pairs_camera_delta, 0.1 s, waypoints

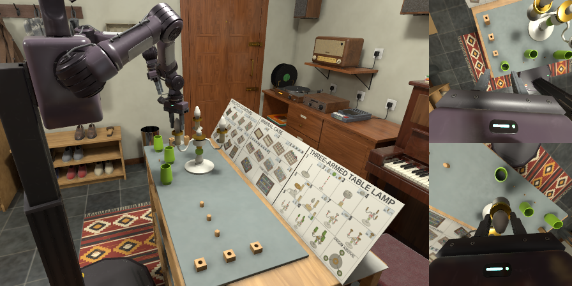R -176 -78 1231, 0 91 41, -86 -21 46, 43. L -306 -293 1479, 19 89 40, 2 41 -91, 46. Base. Camera 714, 1 -91 -41

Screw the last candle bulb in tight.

R: position x=+0 y=+0 z=+0 rotation rx=+0.1 ry=-43.1 rz=-19.0 | L: position x=+0 y=+0 z=+0 rotation rx=+0.1 ry=+0.0 rz=+0.1 grip=+1 | base forward=+0 left=+0 turn_left=+0.0
